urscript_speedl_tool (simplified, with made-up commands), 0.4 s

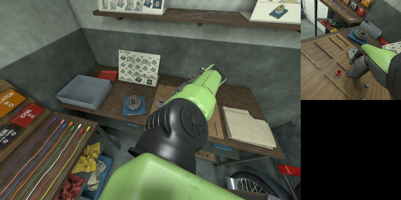R 209 679 505, -2 100 -8, -100 -2 0, 14, tips 15 26 124, 15 67 126, 6 44 74, -10 40 66. Base. Head -66 52. Camera 740, 0 79 61, 100 0 0

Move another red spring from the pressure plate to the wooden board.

speedl(in_tool([-0.117, 0.166, -0.036, -0.03, 0.01, 0.42]), a=5)
rq_move(217)
set_thumb([0.000, 0.000, 0.000])
set_index([0.000, 0.000, 0.000])
set_middle([0.000, 0.000, 0.000])
set_ring([0.000, 0.000, 0.000])
set_base([0.000, 0.000, 0.000])
set_head([0.00, 0.00])
